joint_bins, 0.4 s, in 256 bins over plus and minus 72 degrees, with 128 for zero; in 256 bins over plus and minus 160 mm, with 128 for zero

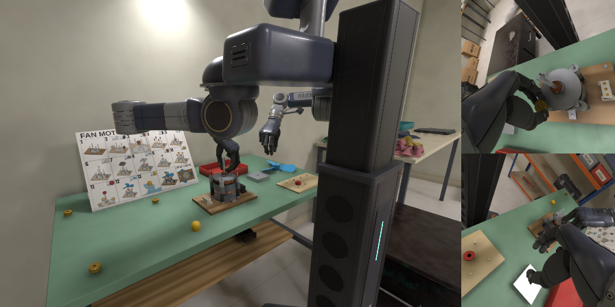R joints 72 96 -91 112 131 -75 -76, 319 -194 152, 0 0 -100, -34 94 0, 40, tips 15 19 124, 24 74 125, 6 74 125, -10 41 66, -21 39 59. L joints 25 87 -91 95 118 -84 -88, 351 31 113, 13 -1 -99, 89 43 11, 16, tips 17 -30 124, 23 -61 125, 6 -61 125, -10 -42 56, -22 -41 51. Torso joints 528. Base. Camera -311 503 388, 77 -58 -26, -60 -80 -2

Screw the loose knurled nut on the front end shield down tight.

128 128 128 128 128 128 128 105 128 128 128 128 128 128 128 128 128 128 128 128 128 128 128 117 129 127 119 129 111 97 3 128 128 128 128 128 128 128 128 128 128 128 128 128 128 128 128 128 128 128
